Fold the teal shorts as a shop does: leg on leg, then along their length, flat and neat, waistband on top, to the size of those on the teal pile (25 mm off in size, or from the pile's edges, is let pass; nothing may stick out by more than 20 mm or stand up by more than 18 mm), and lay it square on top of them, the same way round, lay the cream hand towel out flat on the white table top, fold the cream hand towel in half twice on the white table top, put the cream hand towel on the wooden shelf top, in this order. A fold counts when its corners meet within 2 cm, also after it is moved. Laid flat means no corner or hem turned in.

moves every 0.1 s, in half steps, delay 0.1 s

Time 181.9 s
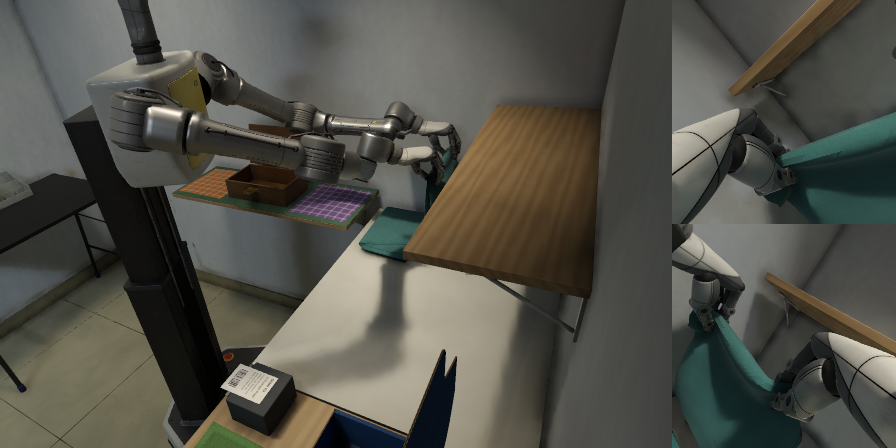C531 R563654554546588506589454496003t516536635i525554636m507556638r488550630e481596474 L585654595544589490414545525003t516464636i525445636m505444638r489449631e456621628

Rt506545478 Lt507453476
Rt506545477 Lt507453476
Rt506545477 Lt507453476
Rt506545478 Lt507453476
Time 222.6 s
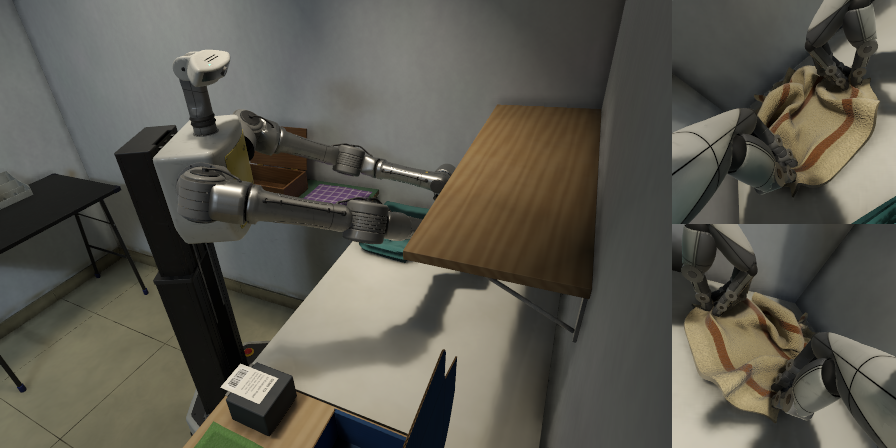C531 R595723531503600501598497521001t516538635i525554636m509556636r488551632e504638473 L602723575503600498416503555000t517460635i526446636m509444636r489449631e496657611

R481458489502502494500t506544477 L490458497496494495500t506457477
R479456488502504494500t506544477 L488454496496494495500t506457477
R481456486502504494500t506544477e501476461 L490454497497494493500t506457477m496514493
R479454488502502494500t506544477e501474464 L491456496496496492500t506457477e494494523
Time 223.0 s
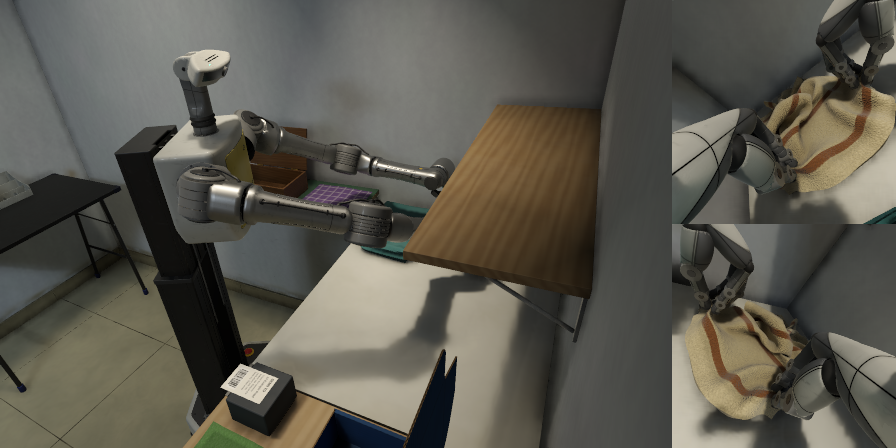C531 R592715529508600501598492519001t516538635i525554636m509556636r488551632e505634463 L600715575506600496414507551000t517460635i526446636m509444636r489449631e493658618

R479454488502502494500t506544477e500478466 L490456497495496494500t506457477
R479456488503502492500t506544477e499482467 L488454496495496494500t506458478
R479458488501502491500t506544477 L488454496496498492500t506458478
R479456488500502493500t506544477 L489456495496498492500t506458478
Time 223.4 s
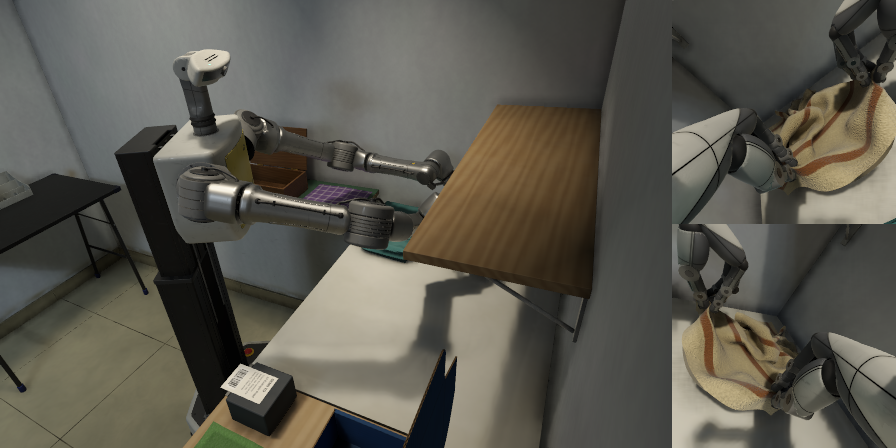C531 R588706526513599503598486517001t516538635i525554636m510556636r488551632e505629454 L599706575512599494413513547000t517458635i526445636m505446635r489449631e490658624

R478456489500502493500t506544477 L488456496496498492500t506459478
R478456489501502491500t506544477 L486456495496498492500t506459478
R479456488501502491500t506544477 L486456495496498492500t506459477
R479456488503502492500t506544477e496482475 L486456495496498492500t506459477
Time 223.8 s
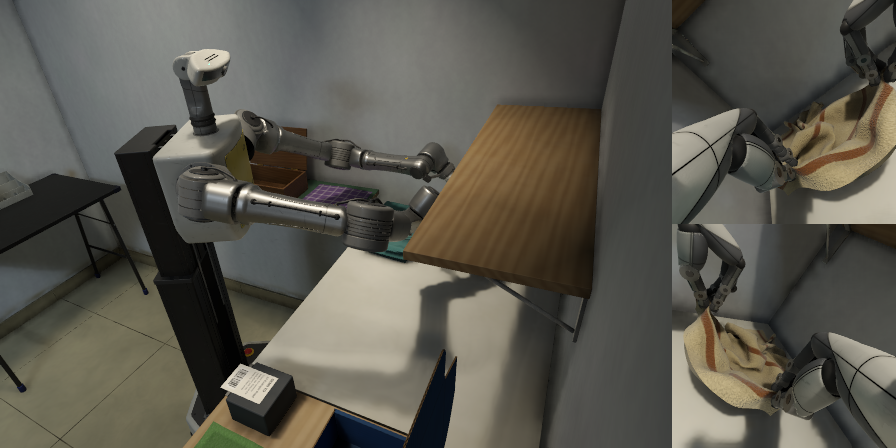C531 R585696524520598503597480515001t516538635i525554636m510556636r488551632e504625446 L597697574518598491413520546000t517458635i526445636m505446635r489449631e487658629

R478456489501502491500t506544477e496480478 L485454494496498492500t506459478
R478458489501502491500t506544477e497480480 L485456494496498492500t506459478
R479458492501502491500t506544477e496486482 L486456495496498492500t506459478
R478456489501502491500t506544477 L485456494494498491500t506459477
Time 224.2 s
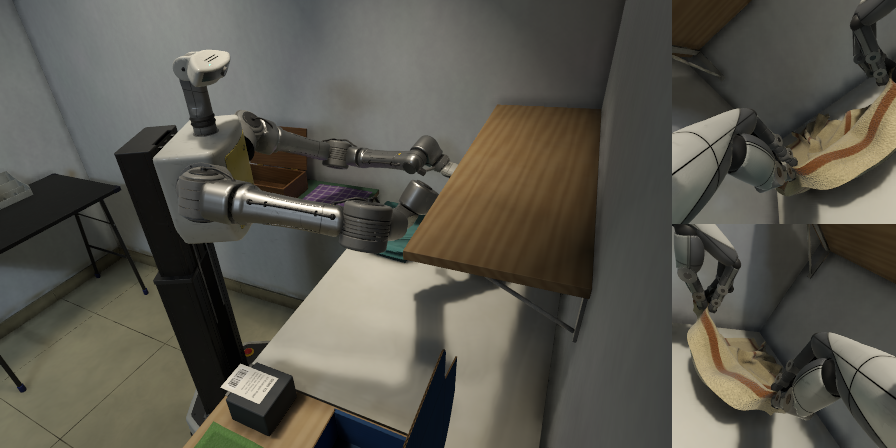C531 R581687522527596504595473513001t516538635i525554636m510556636r488551632e503621440 L595687573524596488414527544000t517458635i526445636m505446635r489449631e485659633

R477456488501502491500t506544477 L483458493494498491500t506459477
R478458489500500490500t506544477 L483456493494498491500t506459477
R478458489500502490500t506544477 L483456493496498492500t506459478
R477458491501502491500t506544477 L483458493496500492500t506459478
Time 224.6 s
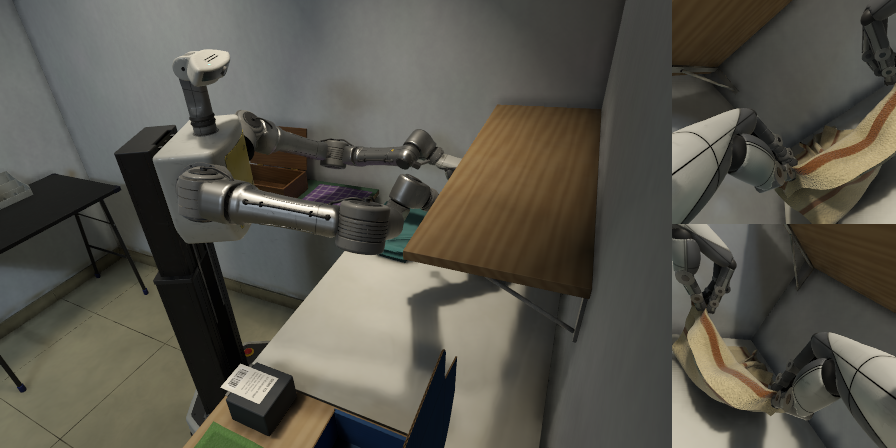C531 R577678520534594504593466512001t516538635i525554636m510556636r488551632e501618435 L592678571531594485415534541000t517458635i526445636m505446635r489449631e482660635

R479462492501502491500t506544477e495486486 L485460494497500490500t506459477
R481466492501500491500t506544477e495486486 L485466494496500492500t506459477
R485474494500500493500t506544477 L488474496496500495500t506459477
R489482495501500496500t506544477 L490482497498500496500t506459477
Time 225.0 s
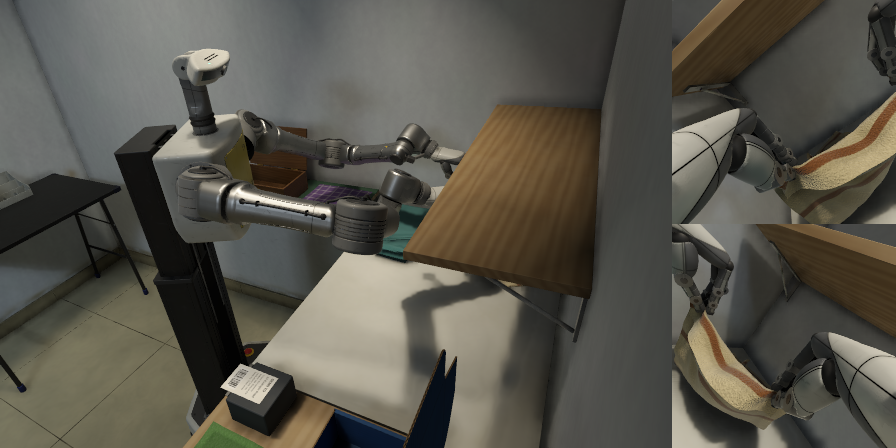C531 R573670518540591505591460510001t516538635i525554636m510556636r488551632e499615431 L589670570536592483417540540000t517458635i526445636m505446635r489449631e481660637

Rt506544477 Lt506459478
Rt506544477 L497496498t506459478
R497498500t506544477 Lt506459477
Rt506544477 Lt506459477
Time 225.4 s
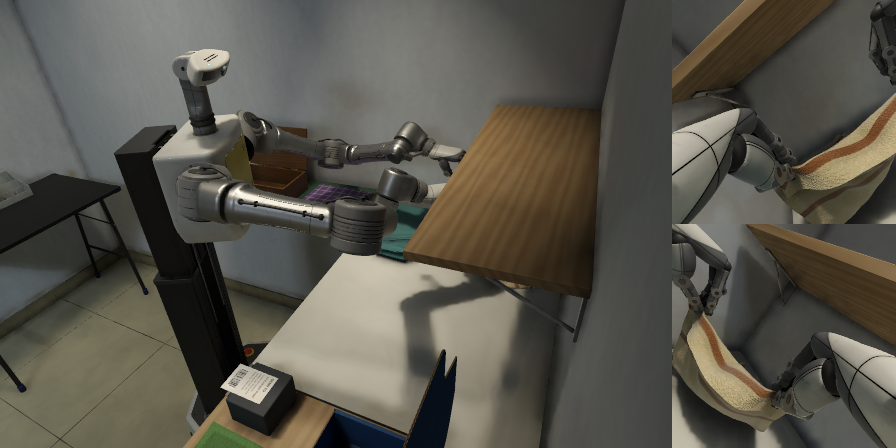C531 R572668518542591505590458510001t516539635i525554636m510556637r488551632e499614430 L588668570538591482418542539000t517458635i526445636m505446635r489449631e480660637

Rt506544477 Lt506459477
Rt506544477 Lt506459477
Rt506544477 Lt506459477
Rt506544477 Lt506459477
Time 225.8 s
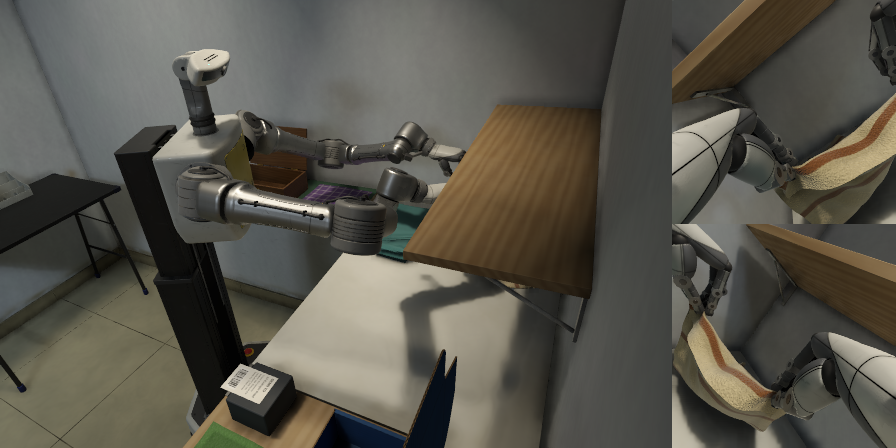C531 R572668518542591505590458510001t516539635i525554636m510556637r488551632e499614430 L588668570538591482418542539000t517458635i526445636m505446635r489449631e480660637

Rt506544477 Lt506459477
Rt506544477 Lt506459477
Rt506544477 Lt506459477
Rt506544477 Lt506459477
Rt506544477 Lt506459477
Rt506544477 Lt506459477
Rt506544477 Lt506459477
Rt506544477 Lt506459477
Rt506544477 Lt506459477
Rt506544477 Lt506459477
Rt506544477 Lt506459477
Rt506544477 Lt506459477
Rt506544477 Lt506459477
R494492498500500497500t506544477 L496492499498498499500t506459477
R491482499t506544477 L494482498500498497500t506459477
R487472498501500496500t506544477 L491470499498500496500t506459477
R482462497501502496500t506544477 L490462497496500495500t506459477
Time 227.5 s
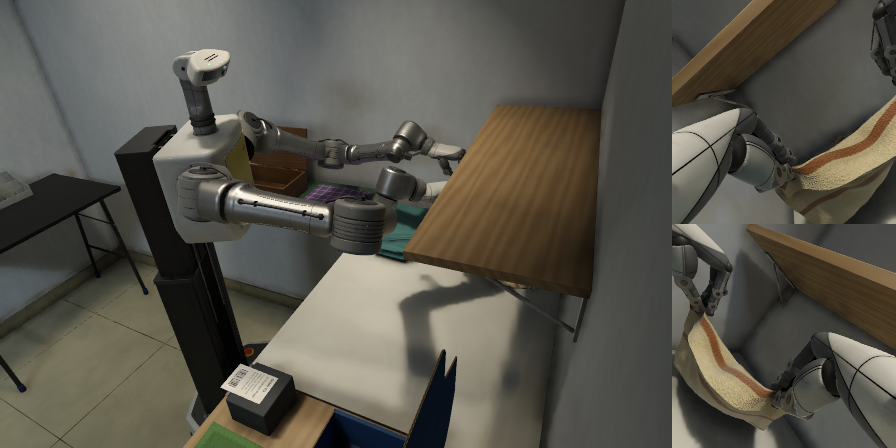C531 R571666518543590505590457510001t516539635i525554636m510556637r488551632e499614429 L588666570539590482418543538000t517458635i526445636m505446635r489449631e480661637

R476452495500502493500t506544477e499474492 L485454497497498493500t506459477
R475446494500500493500t506544477 L485446497497496493500t506459477
R475444494500500493500t506544477 L484442496497496493500t506459477
R475444494500500493500t506544477 L483442493497498493500t506459477
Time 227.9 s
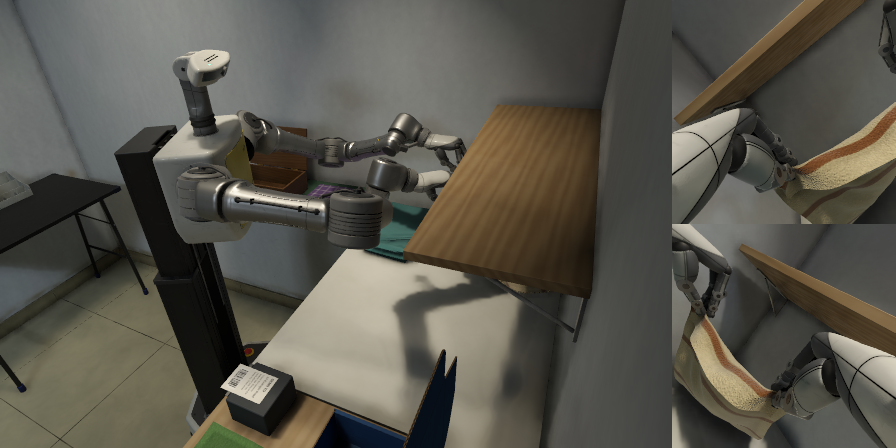C531 R567655517547588505587452510001t517539635i525554636m510556637r488551632e498609427 L586655569544588481420548536000t517457635i526445636m505446635r489449631e480660639

R475444494500500493500t506544477e493472490 L483444493497498493500t506459477
R476442492500500493500t506544478e492472487 L482444494496498492500t506459478
R476444492500500493500t506544478e491472489 L482442494496496492500t506459478
R476444492500500493500t506544477e491470489 L483440493497496493500t506459478
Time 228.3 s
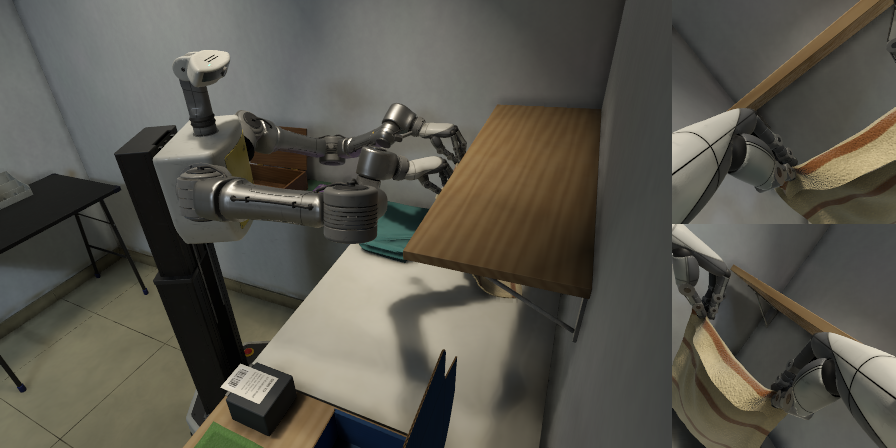C531 R562643516552585506585448509000t517539635i525555636m510556637r488551632e496603424 L583643568549585479422553533000t517457635i526445636m505446635r489449631e481658639

R475446490500500493500t506544477i493475487e489474487 L481444492499496494500t506459478
R478442489500500493500t506544477e489474485 L481442492497496493500t506459478
R477444488502498494500t506544477e486476485 L480446490497498493500t506460478
R478444489502498494500t506543477e484472484 L480444490499498494500t506460478
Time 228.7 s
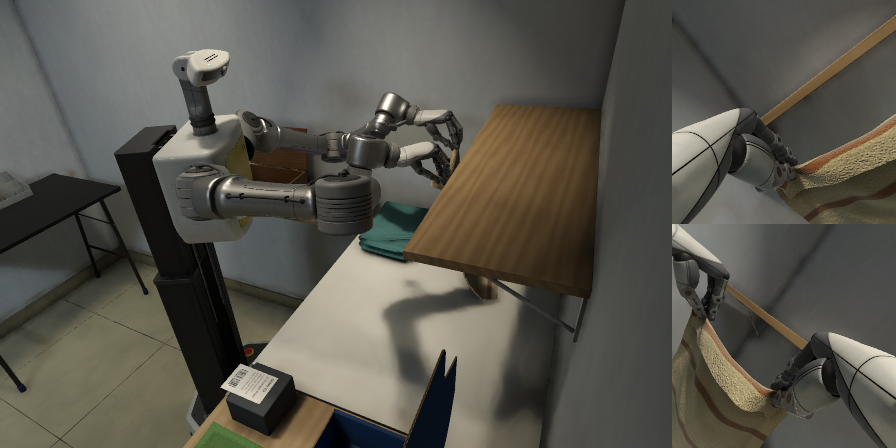C531 R558632514557582506582443509000t517539635i526555636m510557637r488551632e493597421 L579632566553582479424557530000t517457635i526444636m505446635r489449631e483655639

R478444486500500493500t506543477 L480442490499496494500t506460478
R478444486500500493500t506543477 L480444490496496495500t506460478
R478444486t506543477 L479444488496496495500t506460478
R478444486501498496500t506543477e480470483 L479444488499496494500t506460478
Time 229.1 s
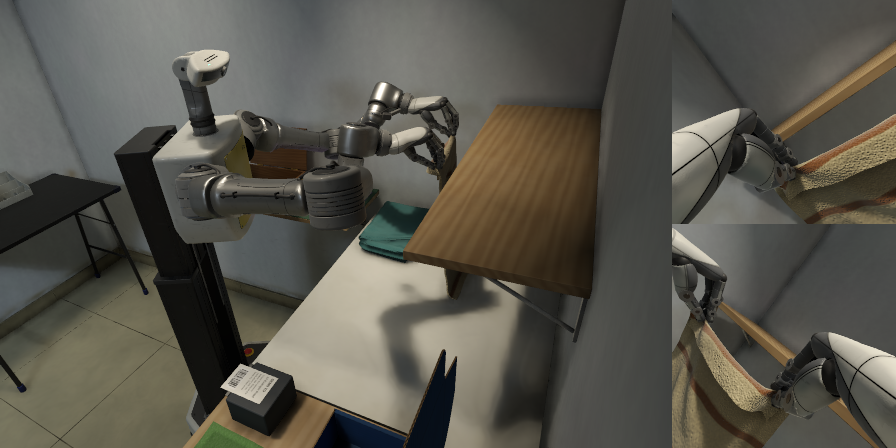C531 R554620511560579508579439509000t517539635i526555636m510557637r488551632e490591417 L576620564557580479425561527000t517457635i526444636m505446635r489449631e486651638

R479444485500498493500t506543477e478470482 L478442486499494494500t506460478
R479442485500498493500t506543477e477470481 L478444486499494494500t505460478
R480444483501498496500t506543477 L476444485499496494500t505460478
R478444482501498496500t506543477 L476444485498496496500t505460478
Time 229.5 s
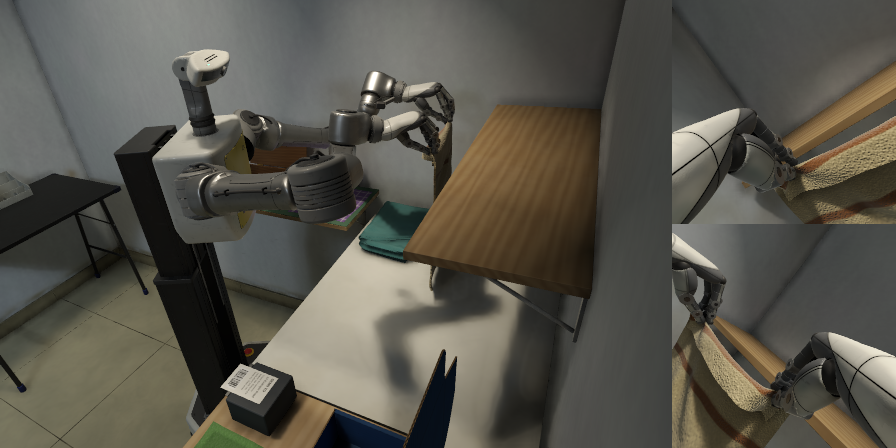C531 R550608508563577509576436510000t517539635i526555636m510557637r488551632e485584413 L572608562561577481427564524000t517457635i526444636m505446636r489449631e490646635

R480448483501498496500t506543477 L478448486498494496500t505460478
R483454486501498496500t506543477 L479454488499494494500t505460478
R488464489t506543477 L485464489t505460478e513476492
R490476493500500497500t506543477 L490474493500498497500t505460478
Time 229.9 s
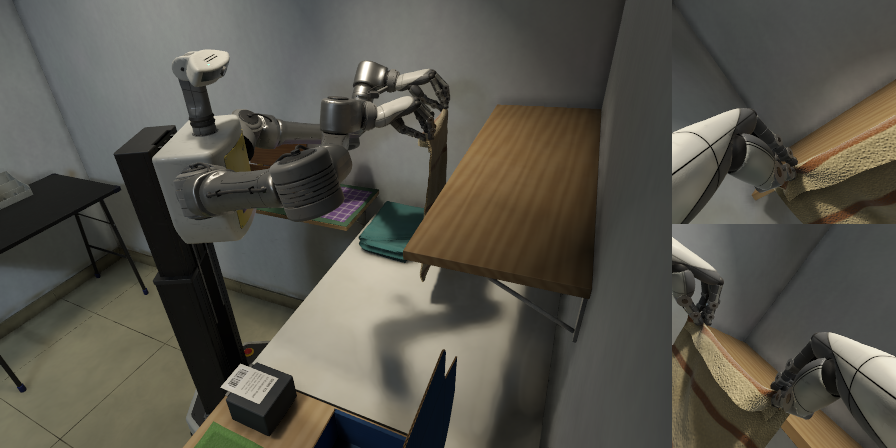C531 R547598505565575510574434511000t517539635i526555636m510557637r488551632e480579409 L568598559564575482428567520000t517457635i526444636m505446636r489449631e494640632

R492484497t506543477 L492484497t505460478
Rt506543477 Lt505460478
Rt506543477 L497498500t505460478
Rt506543477 Lt505460478
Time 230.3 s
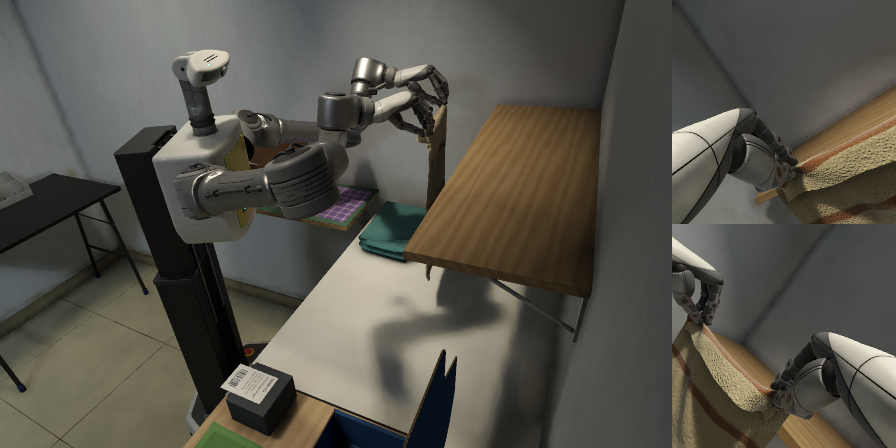C531 R546595504566574510574433511000t517539635i526555636m510557637r488551632e478578408 L567595558565574483428567520000t517457635i526444636m505446636r489449631e496637631

Rt506543477 Lt505460478
Rt506543477 Lt505460478
Rt506543477 Lt505460478
Rt506543477 L496498502t505460478
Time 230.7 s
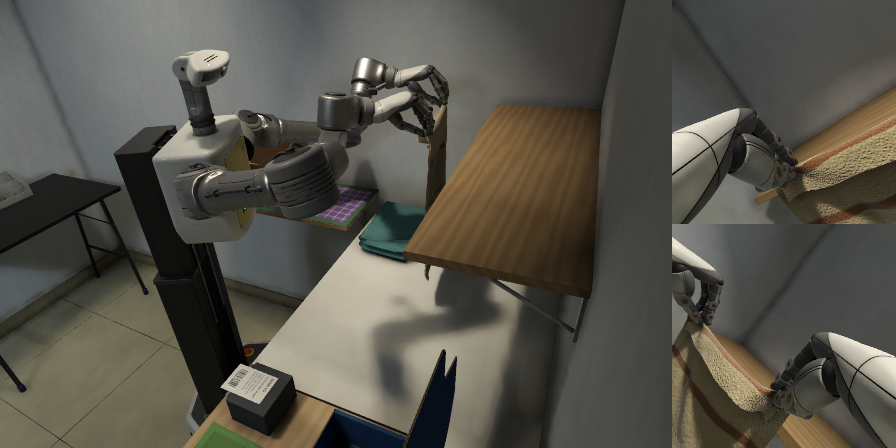C531 R546595504566574510574433511000t517539635i526555636m510557637r488551632e478578408 L567595558565574483429567520000t517457635i526444636m505446636r489449631e496637631

Rt506543477 Lt505460478
R496498502t506543477 Lt505460478
Rt506543477 Lt505460478
R497498500t506543477 Lt505460478
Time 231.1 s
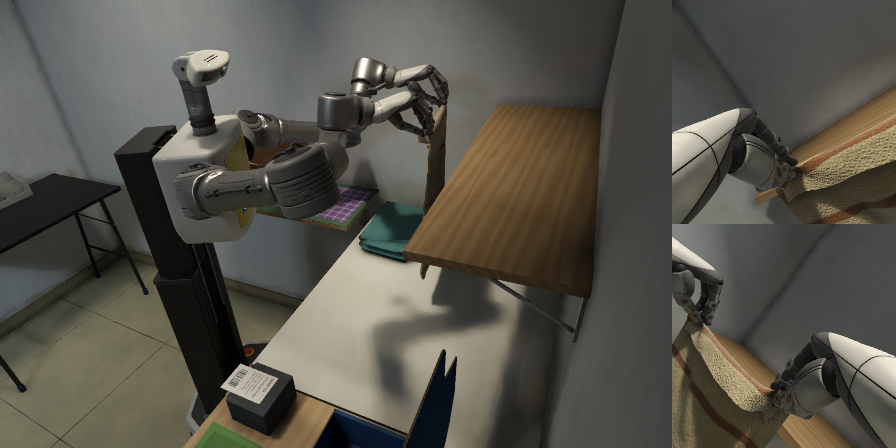C531 R546595504566574510574433511000t517539635i526555636m510557637r488551632e478578408 L567595558565574483429567520000t517457635i526444636m505446636r489449631e496637631

Rt506543477 Lt505460478
Rt506543477 Lt505460478
Rt506543477 Lt505460478
Rt506543477 Lt505460478
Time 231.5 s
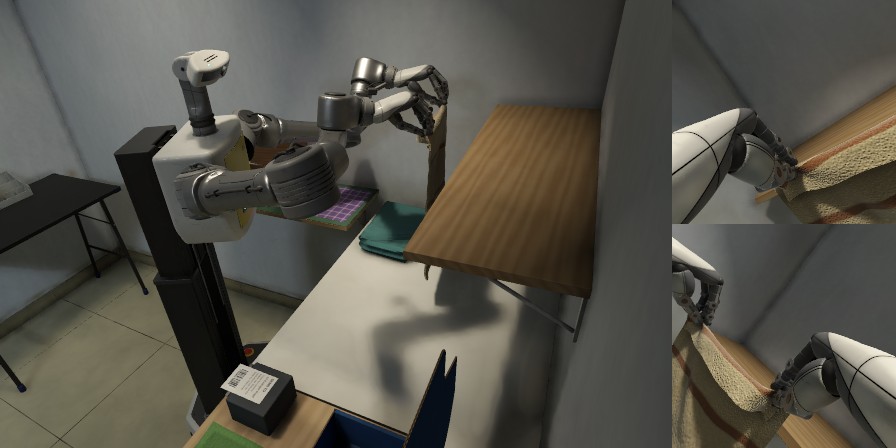C531 R546595504566574510574433511000t517539635i526555636m510557637r488551632e478578408 L567595558565574483429567520000t517457635i526444636m505446636r489449631e496637631

Rt506543477 Lt505460478
Rt506543477 Lt505460478
Rt506543477 Lt505460478
Rt506543477 Lt505460478
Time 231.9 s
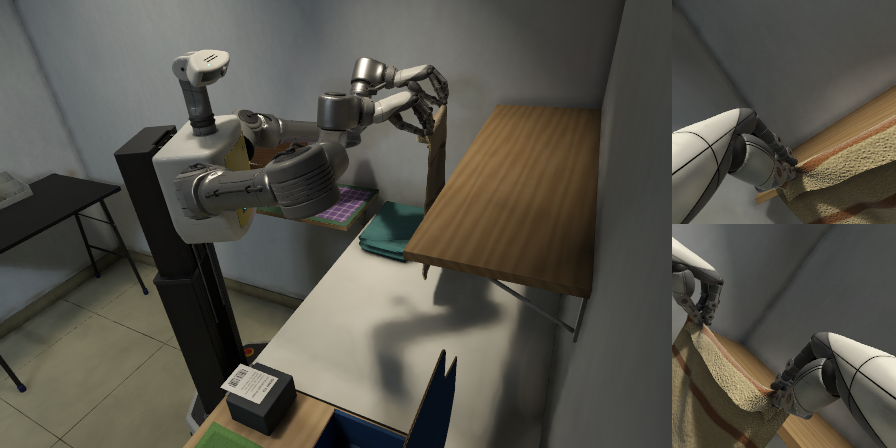C531 R546595504566574510574433511000t517539635i526555636m510557637r488551632e478578408 L567595558565574483429567520000t517457635i526444636m505446636r489449631e496637631

Rt506543477 Lt505460478
Rt506543477 Lt505460478
Rt506543477 Lt505460478
Rt506543477 Lt505460478
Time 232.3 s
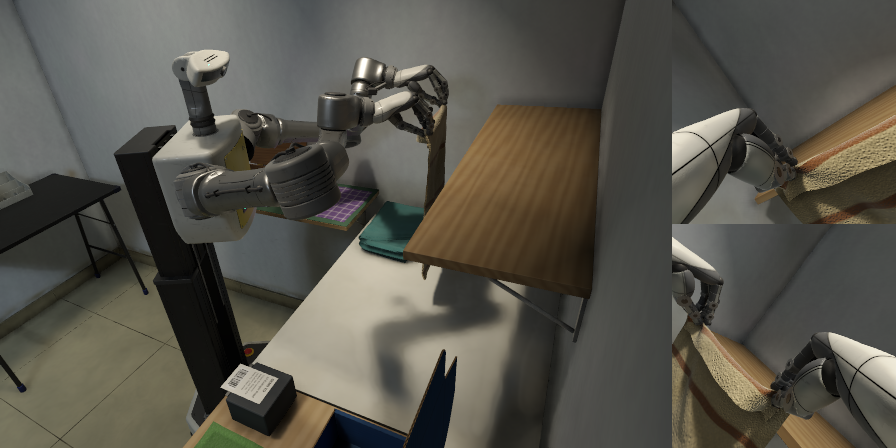C531 R546595504566574510574433511000t517539635i526555636m510557637r488551632e478578408 L567595558565574483429567520000t517457635i526444636m505446636r489449631e496637631

Rt506543477 Lt505460478
Rt506543477 Lt505460478
Rt506543477 Lt505460478
Rt506543477 Lt505460478
Rt506543477 Lt505460478
Rt506543477 Lt505460478 B499500499
Rt506543477 Lt505460478 B493502495
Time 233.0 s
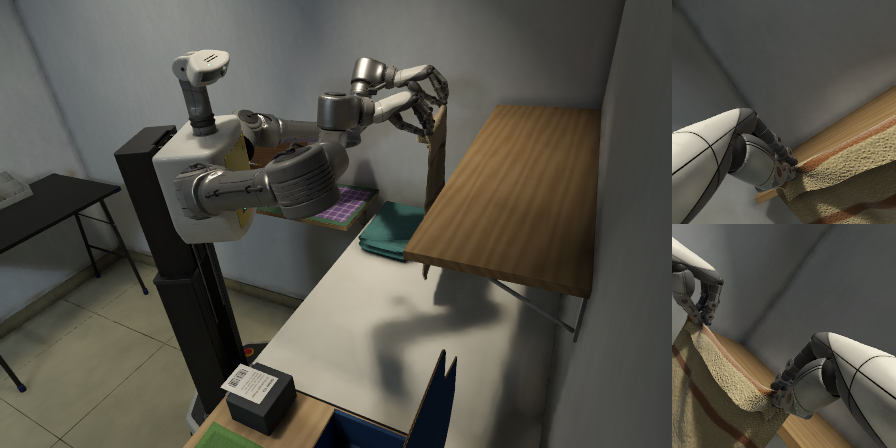C531 R546595504566574510574433511000t517539635i526555636m510557637r488551632e478578408 L567595558565574483429567520000t517457635i526444636m505446636r489449631e496637631

Rt506543477 Lt505460478 B483504488
Rt506543477 L492494501t505460478 B472506480
Rt506543477 Lt505460478 B462509474
Rt506543477 Lt505460478 B454511468
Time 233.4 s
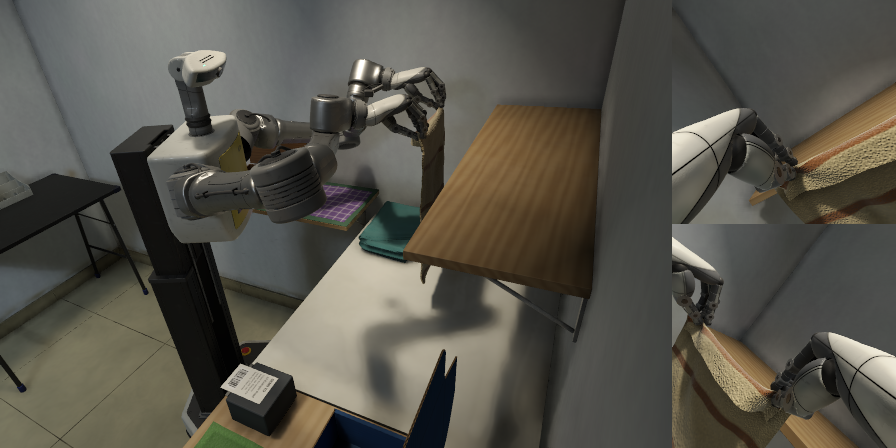C531 R539596501566575508574433508000t517539635i526555636m510557637r488551632e467578407 L562596554564574480429567522000t517457635i526444636m505446636r489449631e492637630

Rt506543477 Lt505460478 B447513462
Rt506543477 Lt505460478 B442514458
Rt506543477 Lt505460478 B438516455
Rt506543477 Lt505460478 B435517453
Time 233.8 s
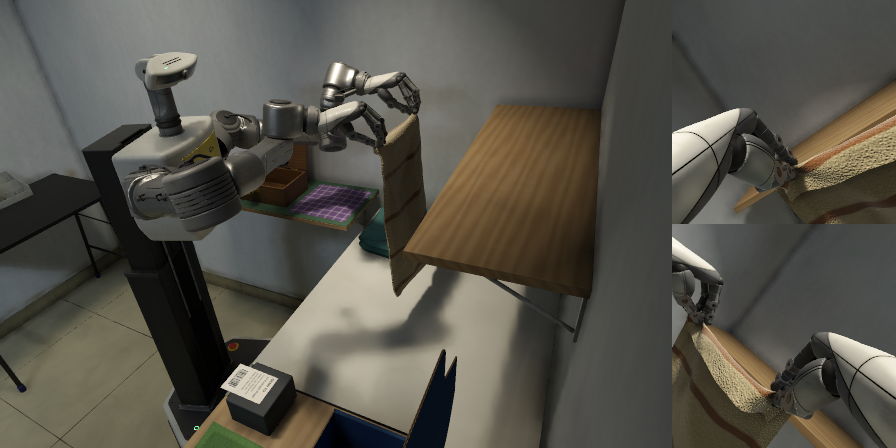C531 R513595491567574500574433500000t517539635i526555636m510557637r488551632e432578406 L541595542562574474432567530000t517457635i526444636m505446635r489449631e481637624

Rt506543477 Lt505460478 B433517452
Rt506543477 Lt505460478 B433517453
Rt506543477 Lt505460478 B436517454
Rt506543477 Lt505460478 B440516456
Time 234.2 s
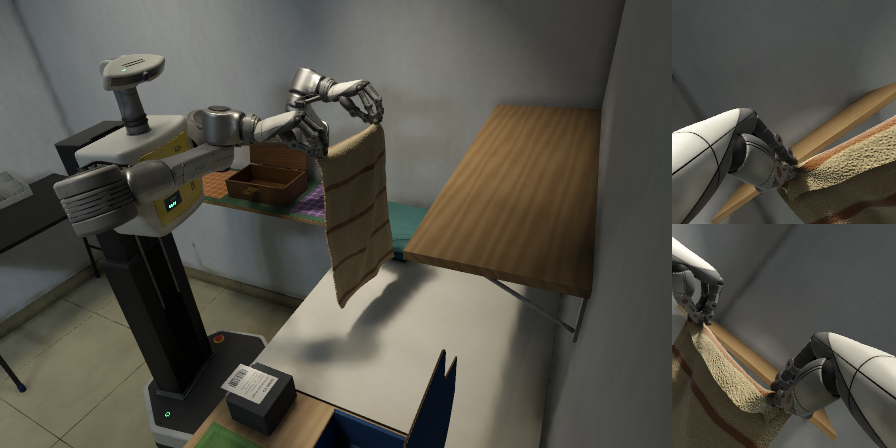C531 R478595483566574491574433490000t517539635i526555636m510557637r488551632e387578410 L513595529557574465437567539000t517457634i526445636m505446635r489449631e466637619

Rt506543477 Lt505460478 B445514460
Rt506543477 Lt505460478 B451511466
Rt506543477 Lt505460478 B459509471
Rt506543477 Lt505460478 B468507477
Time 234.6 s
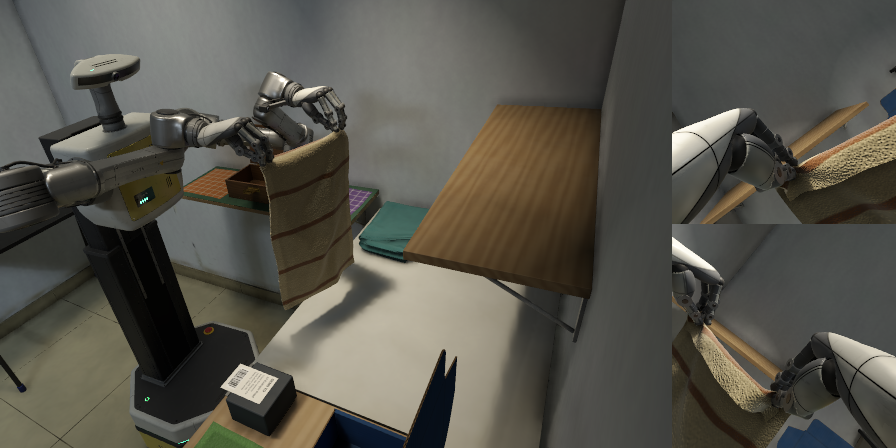C531 R448595480565574483572433481000t517539635i526555636m510557637r488551632e349578418 L489595522553574459442567546000t517457634i526445636m505446635r489449631e452637617

Rt506543477 Lt505460478 B478505484
Rt506543477 Lt505460478 B488503492
Rt506543477 Lt505460478
Rt506543477 Lt505460478
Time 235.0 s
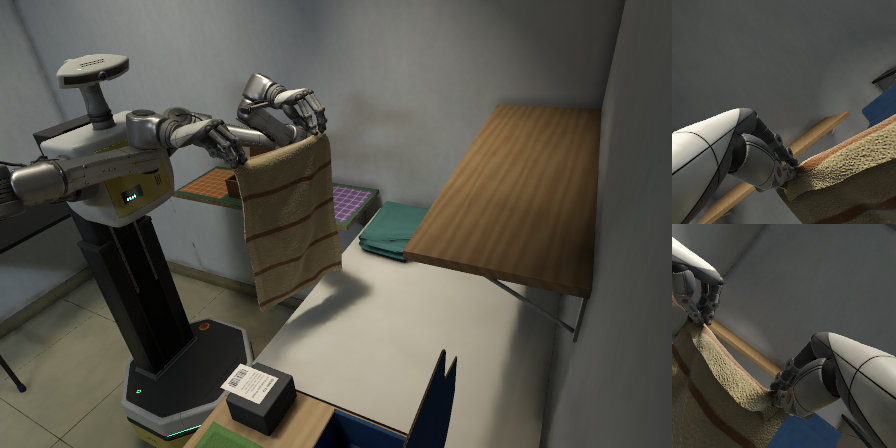C531 R435595480564574480571433477000t517539635i526555636m510557637r488551632e333578423 L478595519551574456445567549000t517457634i526445636m505446635r489449631e446637616

Rt506543477 Lt505460478
Rt506543477 Lt505460478
Rt506543477 Lt505460478
Rt506543477 Lt505460478
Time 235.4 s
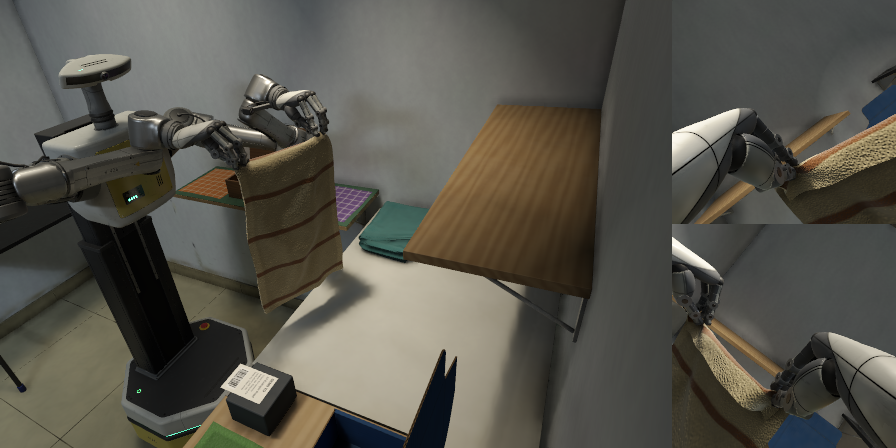C531 R436596480564574480571433477000t517539635i526555636m510557637r488551632e333578423 L479596519550574456444567549000t517457634i526445636m505446635r489449631e447637616

Rt506543477 Lt505460478
Rt506543477 Lt505460478
Rt506543477 Lt505460478
Rt506543477 Lt505460478
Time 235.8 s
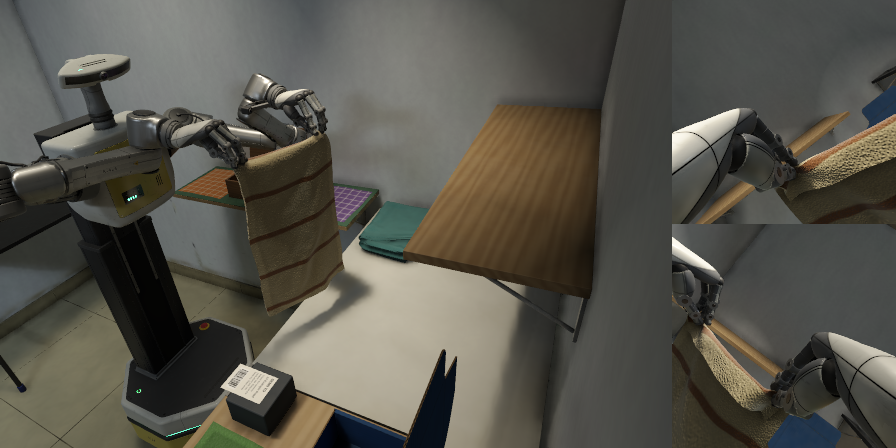C531 R436595480564574480571433477000t517539635i526555636m510557637r488551632e333578423 L479595519551574456444567549000t517457634i526445636m505446635r489449631e446637616

Rt506543477 Lt505460478
Rt506543477 Lt505460478e506472526
Rt506543477 Lt505460478e511434557
Rt506543477 L498496503t505460478e509414573
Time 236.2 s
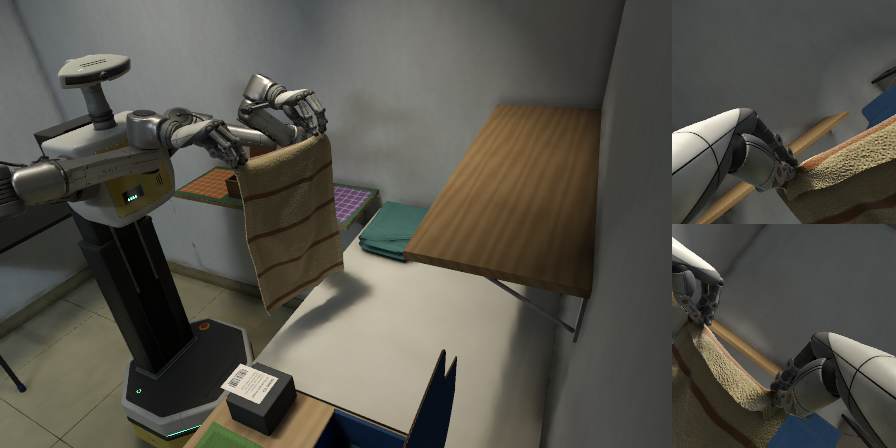C531 R436595480564574480571433477000t517539635i526555636m510557637r488551632e333578423 L478595519551574456444567549000t517457634i526445636m505446635r489449631e447635618

Rt506543477 Lt505460478e503408571
Rt506543477 Lt505460478e497410562
Rt506543477 Lt505460478e494408553
Rt506543477 Lt505460478e490410542
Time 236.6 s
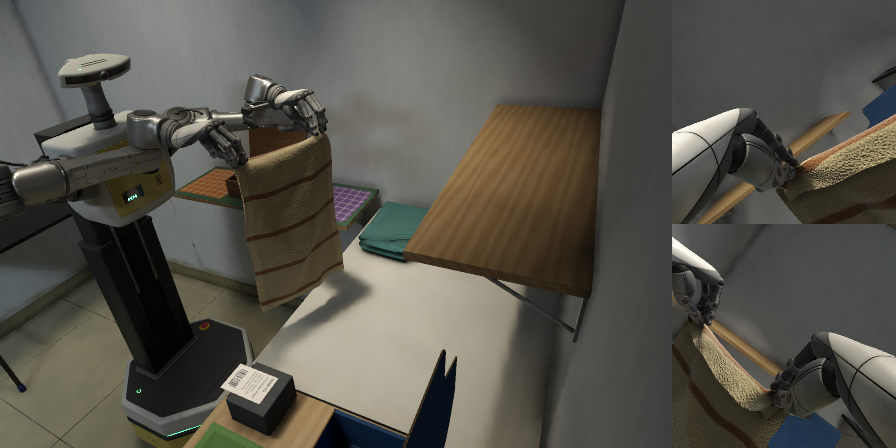C531 R436595480564574480571433477000t517539635i526555636m510557637r488551632e333578423 L478595519551574456445567549000t517457634i526445636m505446635r489449631e448616633

Rt506543477 Lt505460478e486412537
Rt506543477 Lt505460478e483414527
Rt506543477 Lt505460478e481418523
Rt506543477 Lt505460478e482432514
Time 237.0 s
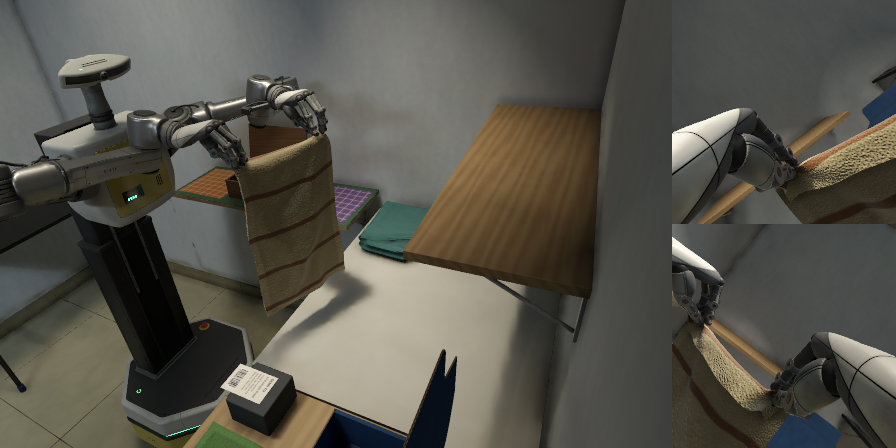C531 R436595480564574480571433477000t517539635i526555636m510557637r488551632e333578423 L479595519551574456444567549000t517457634i526445636m505446635r489449631e445597641

Rt506543477 Lt505460478
Rt506543477 L499498502t505460478
Rt506543477 Lt505460478
Rt506543477 Lt505460478
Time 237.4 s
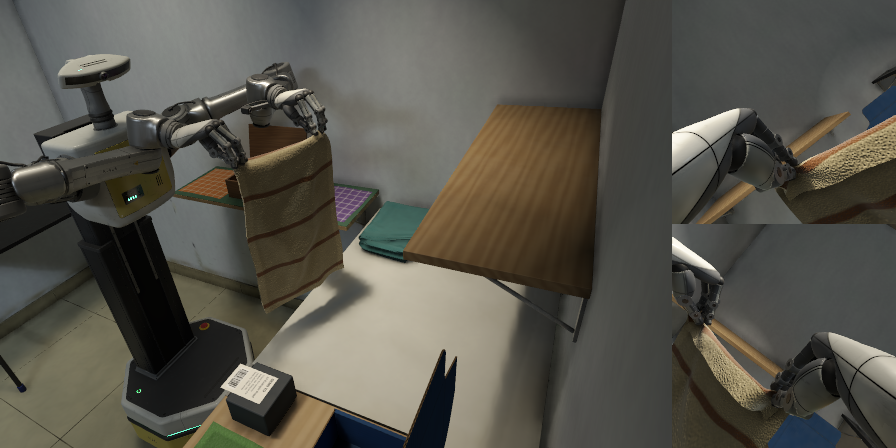C531 R436595480564574480571433477000t517539635i526555636m510557637r488551632e333578423 L478595519551574456444567549000t517457634i526445636m505446635r489449631e442588643

Rt506543477 Lt505460478
Rt506543477 Lt505460478
Rt506543477 Lt505460478
Rt506543477 Lt505460478
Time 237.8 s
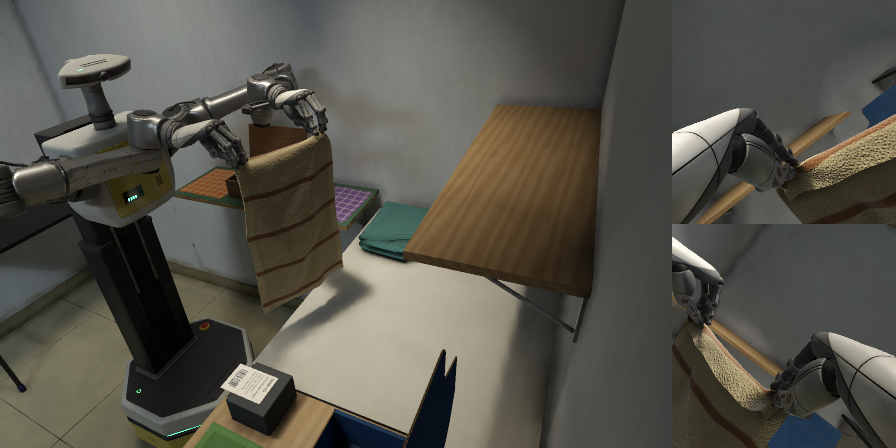C531 R436595480564574480571433477000t517539635i526555636m510557637r488551632e333578423 L479595520551574456444567549000t517457634i526445636m505446635r489449631e442588643

Rt506543477 Lt505460478
Rt506543477 Lt505460478
Rt506543477 Lt505460478
Rt506543477 Lt505460478
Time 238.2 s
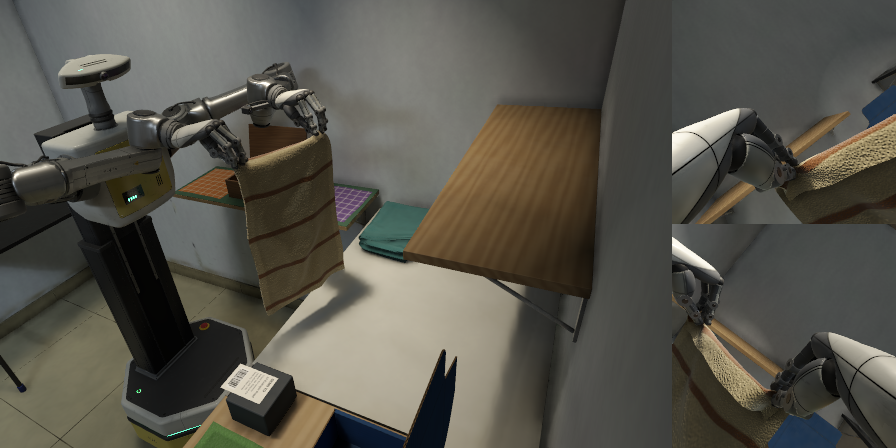C531 R436595480564574480571433477000t517539635i526555636m510557637r488551632e333578423 L479595519550574456444567549000t517457634i526445636m505446635r489449631e442588643

Rt506543477 Lt505460478
Rt506543477 Lt505460478
Rt506543477 Lt505460478
Rt506543477 Lt505460478
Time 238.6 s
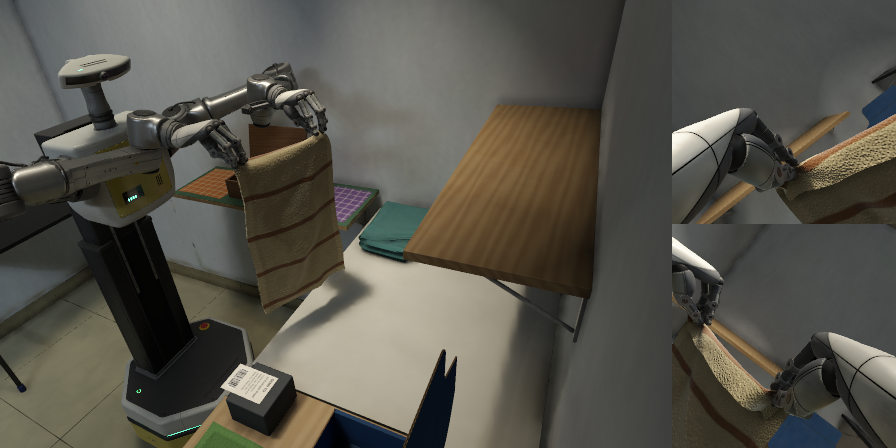C531 R436595480564574480571433477000t517539635i526555636m510557637r488551632e333578423 L479595519550574456444567549000t517457634i526445636m505446635r489449631e442588643

Rt506543477 Lt505460478
Rt506543477 Lt505460478
Rt506543477 Lt505460478
Rt506543477 Lt505460478
